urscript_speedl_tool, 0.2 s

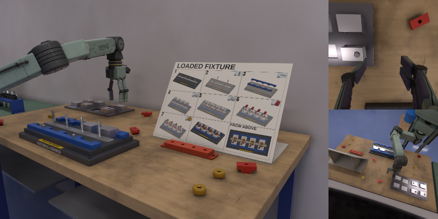R -226 208 1201, 0 100 -1, 78 0 -63, 74. Base. Camera 1164, 0 22 98, 100 2 0

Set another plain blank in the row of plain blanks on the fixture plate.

speedl(in_tool([0.189, -0.182, 0.006, 0.00, 0.00, 0.00]), a=5)
rq_move(98)
set_base([0.000, 0.000, 0.00])
